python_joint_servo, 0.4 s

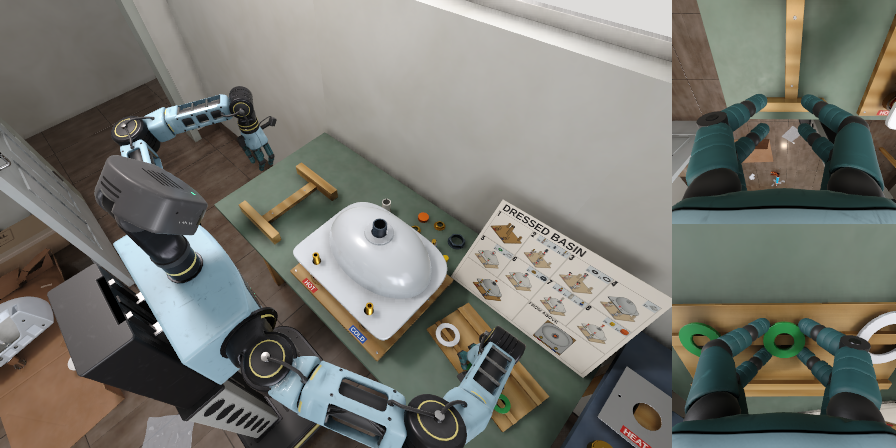R joints 91 70 -121 76 -82 61 107, 458 -495 23, 0 0 -100, 22 98 0, 28, tips 19 -22 131, 19 23 130, -19 23 131, -19 -22 131. L joints 131 79 -122 111 -80 95 -58, 414 370 249, 0 0 -100, 2 -100 0, 35, tips 19 25 131, 19 -25 131, -19 -25 131, -19 25 131. Torso joints 671. Base. Camera 91 -445 1013, 35 47 -81, 74 -67 -7
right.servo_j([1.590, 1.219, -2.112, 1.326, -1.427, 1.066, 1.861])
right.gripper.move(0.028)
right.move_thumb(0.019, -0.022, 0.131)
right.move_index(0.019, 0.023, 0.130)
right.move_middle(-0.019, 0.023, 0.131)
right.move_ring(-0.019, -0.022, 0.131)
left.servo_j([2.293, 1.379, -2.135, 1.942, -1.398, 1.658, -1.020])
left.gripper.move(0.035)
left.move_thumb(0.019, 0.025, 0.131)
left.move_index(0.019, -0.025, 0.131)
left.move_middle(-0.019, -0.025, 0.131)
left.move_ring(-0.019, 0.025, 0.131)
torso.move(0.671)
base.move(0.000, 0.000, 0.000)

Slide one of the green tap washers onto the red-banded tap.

right.servo_j([1.748, 1.335, -2.062, 1.622, -1.548, 1.250, 1.931])
right.gripper.move(0.013)
right.move_thumb(0.019, -0.019, 0.130)
right.move_index(0.019, 0.018, 0.129)
right.move_middle(-0.019, 0.018, 0.130)
right.move_ring(-0.019, -0.017, 0.130)
left.servo_j([2.293, 1.380, -2.135, 1.943, -1.398, 1.659, -1.020])
